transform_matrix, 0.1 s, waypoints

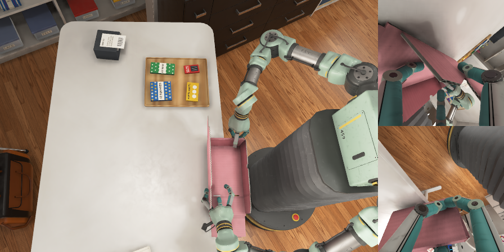R 422 -131 888, 0 38 -92, -67 69 29, 19, tips 0 6 142, 11 9 139, -26 20 145. L 529 108 912, -1 -85 -53, 97 -15 22, 76, tips 0 46 146, 40 -23 147, -39 -23 147. Base. Camera 746 259 2100, -9 -35 -93, -100 5 8
right matrix: -0.745 -0.667 -0.004 0.422 -0.618 0.687 0.383 -0.131 -0.252 0.288 -0.924 0.888; gripper: 0.019; thumb: 0.000 0.006 0.142; index: 0.011 0.009 0.139; middle: -0.026 0.020 0.145
left matrix: 0.262 0.965 -0.013 0.529 0.509 -0.149 -0.848 0.108 -0.820 0.215 -0.530 0.912; gripper: 0.076; thumb: 0.000 0.046 0.146; index: 0.040 -0.023 0.147; middle: -0.039 -0.023 0.147
base: 0.000 0.000 0.000

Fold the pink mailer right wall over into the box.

right matrix: -0.747 -0.664 0.002 0.423 -0.591 0.667 0.454 -0.128 -0.303 0.338 -0.891 0.890; gripper: 0.002; thumb: 0.000 0.022 0.130; index: 0.003 0.002 0.134; middle: -0.007 0.004 0.134
left matrix: 0.258 0.966 -0.004 0.528 0.498 -0.136 -0.856 0.108 -0.828 0.219 -0.516 0.901; gripper: 0.093; index: 0.067 -0.030 0.145; middle: -0.040 -0.023 0.146
